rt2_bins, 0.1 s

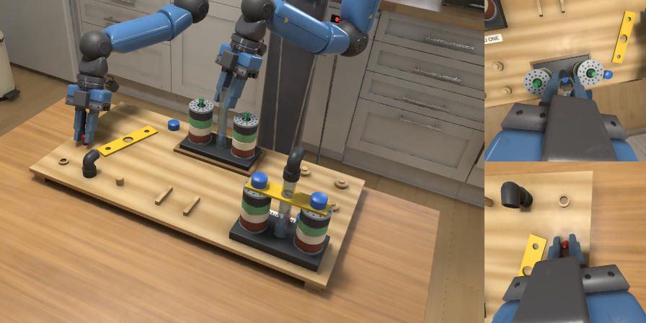R 560 -314 56, 46 9 -88, 17 -98 0, 18. L 417 -1 186, 35 -13 -93, -35 -94 -1, 27. Base. Camera 1306 383 741, -75 -27 -60, -40 91 8

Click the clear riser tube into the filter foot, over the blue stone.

0 128 128 128 128 128 128 236 128 128 128 128 128 128 154 128 128 128
